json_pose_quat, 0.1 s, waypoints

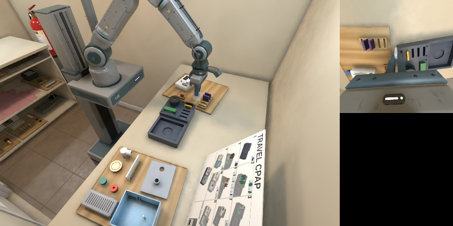R 575 91 145, 0 0 -100, -8 -100 0, 6. Base. Camera 749 -572 679, -32 63 -71, 90 43 -2
{"arm": {"position": [0.575, 0.091, 0.145], "rotation": [0.002, -0.999, 0.039, -0.001], "gripper": 0.006}, "base": [0.000, 0.000, 0.000]}

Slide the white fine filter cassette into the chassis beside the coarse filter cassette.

{"arm": {"position": [0.550, 0.036, 0.143], "rotation": [0.001, -1.000, 0.030, 0.000], "gripper": 0.007}, "base": [0.000, 0.000, -0.001]}
